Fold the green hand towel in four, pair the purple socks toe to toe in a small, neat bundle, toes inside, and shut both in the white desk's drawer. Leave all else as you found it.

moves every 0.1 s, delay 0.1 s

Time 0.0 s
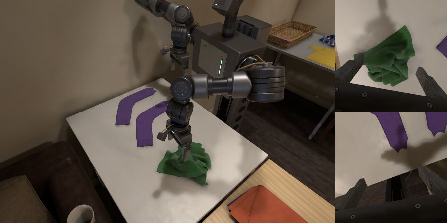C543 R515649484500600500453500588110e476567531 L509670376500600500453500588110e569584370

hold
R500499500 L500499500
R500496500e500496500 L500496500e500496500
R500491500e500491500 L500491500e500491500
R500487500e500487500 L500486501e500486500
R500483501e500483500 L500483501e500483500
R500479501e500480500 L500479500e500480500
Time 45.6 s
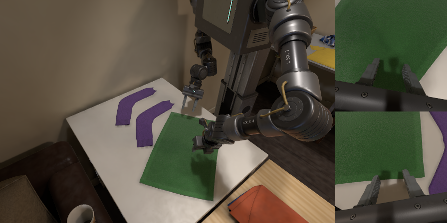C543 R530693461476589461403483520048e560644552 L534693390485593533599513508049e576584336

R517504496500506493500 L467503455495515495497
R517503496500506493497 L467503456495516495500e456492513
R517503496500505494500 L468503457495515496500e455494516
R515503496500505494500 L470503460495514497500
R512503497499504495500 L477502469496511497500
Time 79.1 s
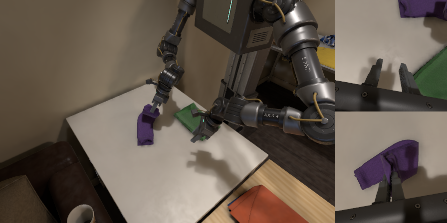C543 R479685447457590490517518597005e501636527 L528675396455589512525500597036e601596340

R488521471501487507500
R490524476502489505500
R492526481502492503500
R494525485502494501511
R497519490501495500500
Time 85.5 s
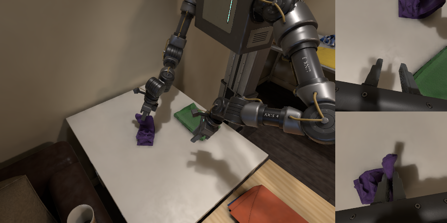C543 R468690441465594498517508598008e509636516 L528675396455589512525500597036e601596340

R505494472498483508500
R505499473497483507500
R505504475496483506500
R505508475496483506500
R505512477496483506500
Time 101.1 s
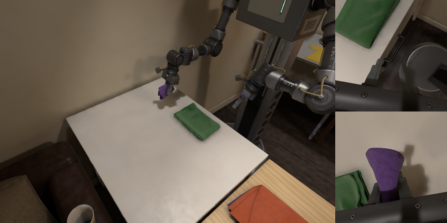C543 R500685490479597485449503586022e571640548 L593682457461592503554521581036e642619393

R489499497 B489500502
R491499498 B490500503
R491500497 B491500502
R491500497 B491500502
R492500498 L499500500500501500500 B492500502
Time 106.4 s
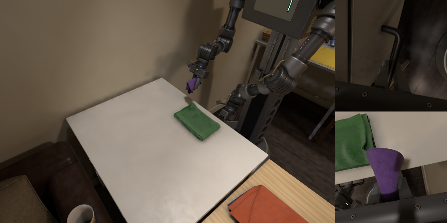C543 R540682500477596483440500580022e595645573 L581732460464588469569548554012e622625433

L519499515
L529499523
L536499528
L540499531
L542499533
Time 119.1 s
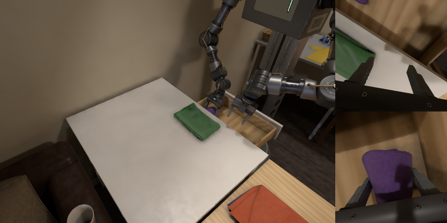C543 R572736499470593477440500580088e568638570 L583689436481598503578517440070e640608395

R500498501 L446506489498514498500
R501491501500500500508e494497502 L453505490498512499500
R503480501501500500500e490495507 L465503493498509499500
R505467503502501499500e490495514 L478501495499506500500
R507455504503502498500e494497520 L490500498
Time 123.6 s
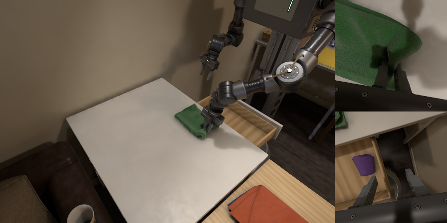C543 R561682528477597493444493583060e617644592 L552705434484599503566513426014e616609414

L499505502500500500493
L500505502500500500493
hold
hold
hold
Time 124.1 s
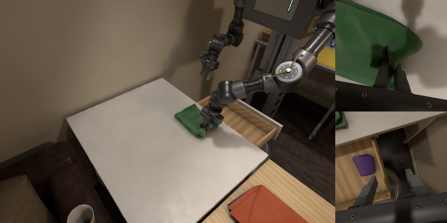C543 R560682528477597493444493583060e617644592 L552705435483599502566513426013e615609415

L499498502501501500500
L498493503502502501500
L497484505504503503500
L496474506505505504500
L495462507507507506500
L495454509508508507500
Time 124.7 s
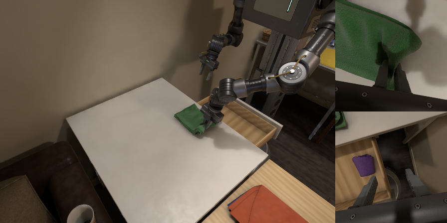C543 R560682528477597493444493583060e617644592 L550697437479597508561519423013e618606408

L496448510508508507500
L498446512508508506500
L501445513507507505500
L504446515506505504500
L509450518504504502500
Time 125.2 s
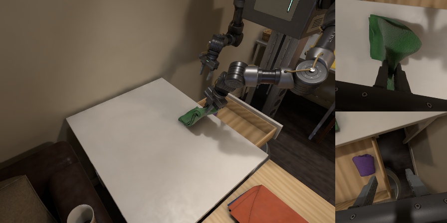C543 R560682528477597493444493583060e617644592 L549673442471593522549534420013e622599398

L515456520503503500500e497479489
L521466523502503499500e495475489
L527475527e495474490
L532486531501502498500e496484494
L536493535502502498500e495489498
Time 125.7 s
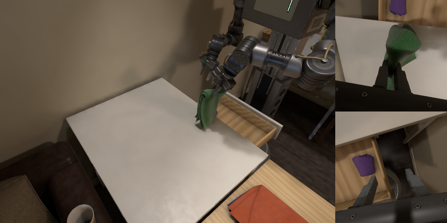C543 R560682528477597493444493583060e617644592 L559651454472592527545538419013e621586392

L540500537e496498502
L541505537501502499500e495506507
L539509537501501499500e491507511
L536511536501500499500e487506514
L530514533501498500500e487510518
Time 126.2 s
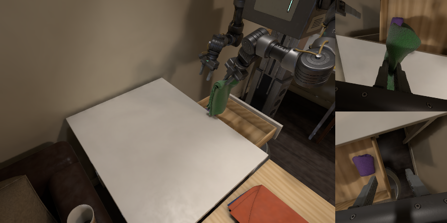C543 R560682528477597493444493583060e617644592 L579653472474592529545538419013e616587396

L526517530500496500500e489519522
L519521525500494500500e493524523
L514524521500493501500
L510527516499493501500
L507526512498494500500
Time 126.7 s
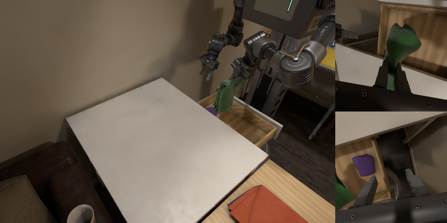C543 R560682528477597493444493583060e617644592 L590664486472592526552537423013e613599407

L505528508497496499500
L504528503497497498500
L505529497497498497500
L508528490496499497500
L512529484496499497500
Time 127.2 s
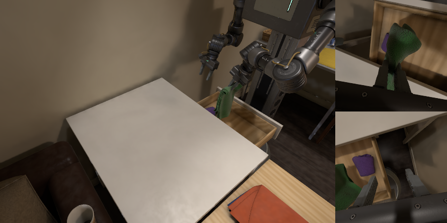C543 R560682528477597493444493583060e617644592 L593678488474594519557531424013e617608412

L515530481495500496500
L517532477494500495500e520513495
L519533475493500495500
L520535474493499495500
L520536474493499495500
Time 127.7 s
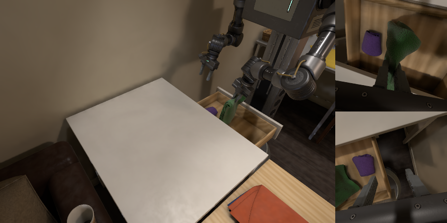C543 R560682528477597493444493583060e617644592 L600693478480597511558521422013e626613409

L520537474493500495500
L519536475494500495500
L520535474495500496500
L521535473496500497500
L521534473497500498500e516503494
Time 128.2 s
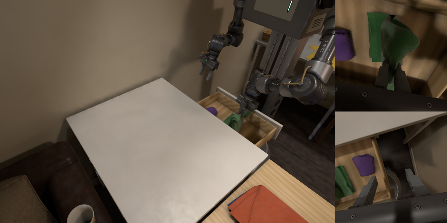C543 R560682528477597493444493583060e617644592 L611713464488599500560508420012e638618405

L521532473497500498500
L520530474
L519529475498500498500
L516524479
L513519484498500499500
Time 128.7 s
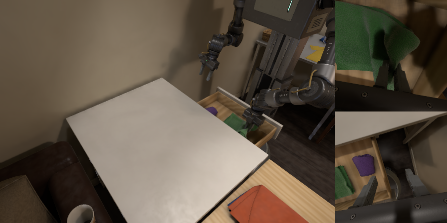C543 R560682528477597493444493583060e617644592 L620728451490599497560504420012e644619403

L509513489
L506509492498500499500
hold
hold
L500500500
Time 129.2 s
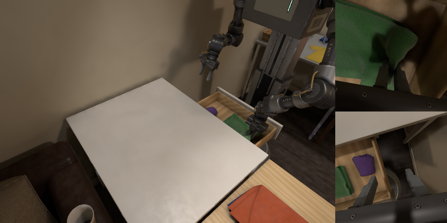C543 R560682528477597493444493583060e617644592 L624734446491600495560502420012e647621403

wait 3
L500499500500500500510
L499498501500500500507
L499497501499500499523
L499496501
L499495501500499500525
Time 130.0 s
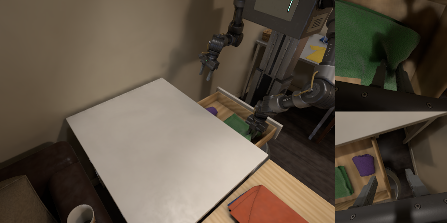C543 R560682528477597493444493583060e617644592 L624733446492600495560501420032e647620403

L499489503
L499481506500500500500
L499469509500500500500
L500460512500498500500e496488490
L502455516502494499500e495489491
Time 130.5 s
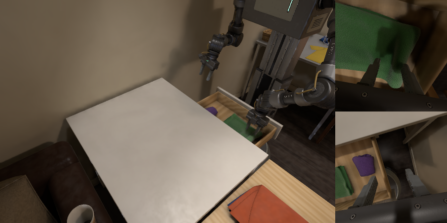C543 R560682528477597493444493583060e617644592 L624723449491600495561501421045e647618400

L503455518504491498500e494492494
L505456518505489497500
L505459517505488497500
L504469513504489497500
L504479509503492498500
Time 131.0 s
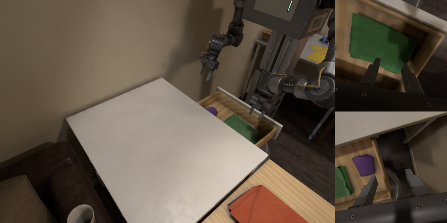C543 R560682528477597493444493583060e617644592 L626700458495600502575505434045e643613397

L502490505
L501496502500499499500
hold
hold
hold
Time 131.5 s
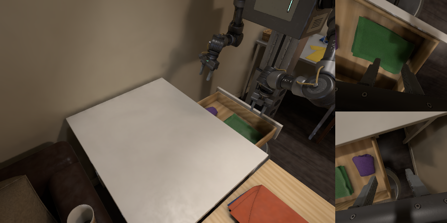C543 R560682528477597493444493583060e617644592 L627697459497600503577504436045e641613398

L502500502501497501500
L505501504502494501492
L509501507503490502500
L512501509504486503489
L515502511504483503500
L516502512504482504494
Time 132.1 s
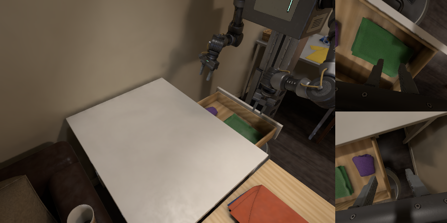C543 R560682528477597493444493583060e617644592 L630698462493600506584509447032e647614397

L516502513505482504500
L516501512505482504494
L515501512505482504500
L515501512505482504494e543502499
L515501512505482504500
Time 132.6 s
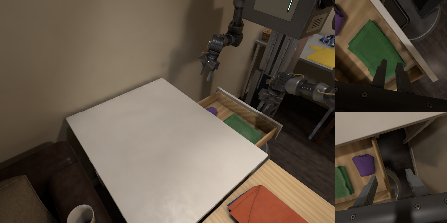C543 R560682528477597493444493583060e617644592 L638699468485598510596517478020e666619396

L514501512505482504495
L515501511505482504500
L515501510504482505492
L514502511504482505500
L514505511504482505500
